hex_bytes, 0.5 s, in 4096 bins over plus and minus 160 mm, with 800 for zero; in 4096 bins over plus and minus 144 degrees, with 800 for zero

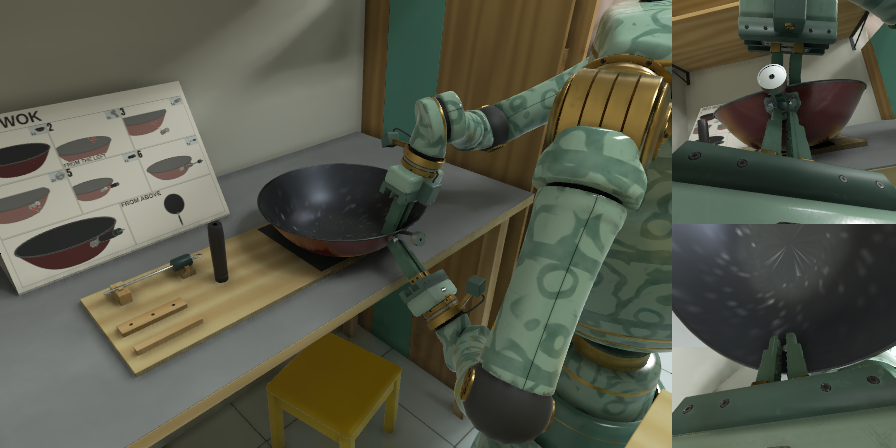R 101 450 763, -30 95 -1, 63 21 75, 9. L 111 476 746, -54 -56 63, 53 36 77, 7. Base. Camera 537, 0 50 87, 100 -1 0

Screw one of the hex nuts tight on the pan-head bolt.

800800800800800800F217FA8008068028007DBCC4800800800
